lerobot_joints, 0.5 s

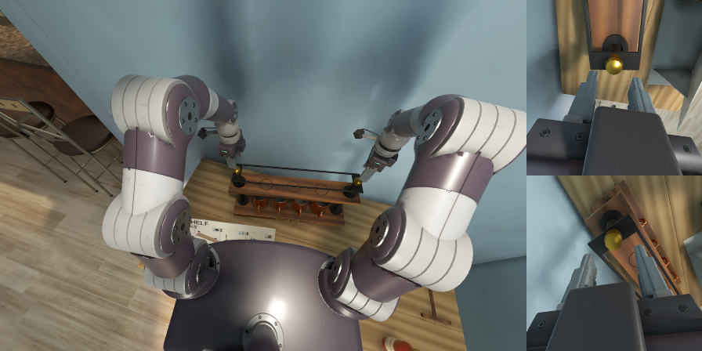R joints 20 14 28 90 0 47 96, 430 -325 384, 0 0 -100, -90 44 0, 52. L joints -5 13 25 97 0 44 -96, 436 153 385, 1 0 -100, -98 19 -1, 41. Torso joints 875. Base. Camera 11 6 957, 54 5 -84, 9 -100 0
{"right_j1.pos": 20.3, "right_j2.pos": 14.1, "right_j3.pos": 28.4, "right_j4.pos": 90.2, "right_j5.pos": 0.1, "right_j6.pos": 47.4, "right_j7.pos": 95.7, "right_grip.pos": 55, "left_j1.pos": -5.3, "left_j2.pos": 12.8, "left_j3.pos": 25.1, "left_j4.pos": 97.5, "left_j5.pos": 0.2, "left_j6.pos": 44.1, "left_j7.pos": -95.9, "left_grip.pos": 44, "t1.pos": 874.8, "forward.pos": 0.0, "left.pos": 0.0, "turn_left.pos": 0.0}

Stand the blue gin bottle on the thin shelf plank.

{"right_j1.pos": 20.4, "right_j2.pos": 14.0, "right_j3.pos": 28.0, "right_j4.pos": 90.0, "right_j5.pos": 0.1, "right_j6.pos": 48.2, "right_j7.pos": 95.6, "right_grip.pos": 55, "left_j1.pos": -5.3, "left_j2.pos": 12.6, "left_j3.pos": 24.7, "left_j4.pos": 97.3, "left_j5.pos": 0.2, "left_j6.pos": 44.9, "left_j7.pos": -95.9, "left_grip.pos": 44, "t1.pos": 874.8, "forward.pos": 0.0, "left.pos": 0.0, "turn_left.pos": 0.0}
